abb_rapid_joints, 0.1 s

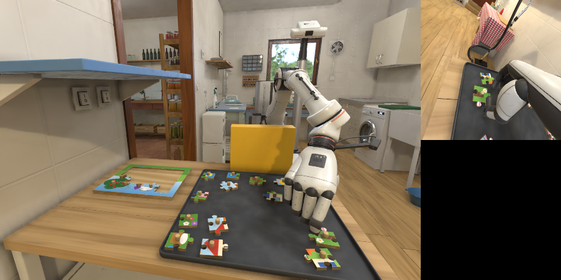R joints -7 34 77 -44 44 41, 825 42 34, 5 -2 -100, 91 -41 5, 10, tips 24 44 154, 25 89 157, 9 61 105, -14 57 94, -30 56 84. Torso joints 360. Base. Camera 1303 -128 377, -95 -18 -26, -19 98 -1
MoveAbsJ [-7.4,34.0,77.3,-44.3,44.1,40.8], vmax, fine, tool0;
g_MoveTo 10.0;
Set_thumb [24.1,44.1,154.3];
Set_index [24.9,89.4,156.8];
Set_middle [9.3,61.3,105.0];
Set_ring [-14.2,56.8,94.1];
Set_little [-30.0,55.7,84.3];
Set_torso [359.8];
Set_base [0.0,0.0,0.0];

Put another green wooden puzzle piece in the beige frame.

MoveAbsJ [-7.7,34.5,76.9,-44.6,44.1,41.3], vmax, fine, tool0;
g_MoveTo 8.2;
Set_thumb [24.2,46.6,154.3];
Set_index [24.9,86.8,156.7];
Set_middle [9.2,61.3,104.7];
Set_ring [-14.4,57.3,93.6];
Set_little [-29.5,55.7,84.5];
Set_base [0.0,0.1,0.0];
